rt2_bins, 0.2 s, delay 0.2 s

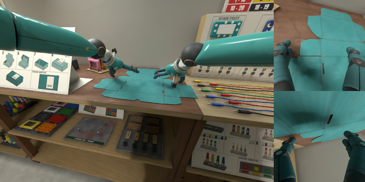R 720 -139 869, 77 8 -64, 7 98 20, 121, tips 0 -69 146, 12 68 147, -12 68 147. L 763 104 881, 71 -31 -63, -24 -95 20, 126, tips 0 79 143, 12 -78 144, -12 -78 144. Base. Head 3 29. Camera 199 4 1070, 88 4 -48, 5 -100 0

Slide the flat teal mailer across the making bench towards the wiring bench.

0 128 128 128 128 128 128 12 128 128 128 128 128 128 128 128 128 128 128 128 128 128 128 0 128 128 128 128 128 128 128 128 128 128 128 128 128 128
